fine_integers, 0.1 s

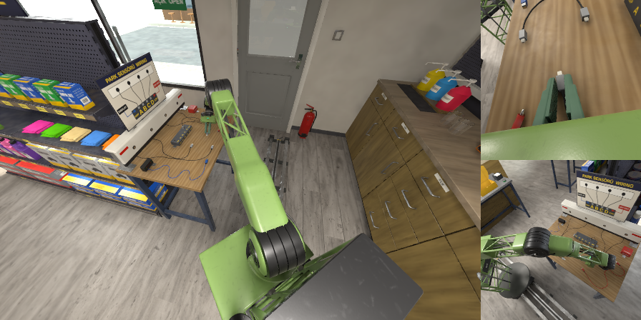R 951 -107 858, -60 47 -64, 61 79 0, 14. Base. Camera 7 155 1652, 56 -33 -76, -51 -86 0
95129,-10665,85820,-7445,-21707,-3444,1371,0,0,0

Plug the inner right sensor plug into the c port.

95152,-10620,86226,-7457,-21749,-3438,0,2,0,0
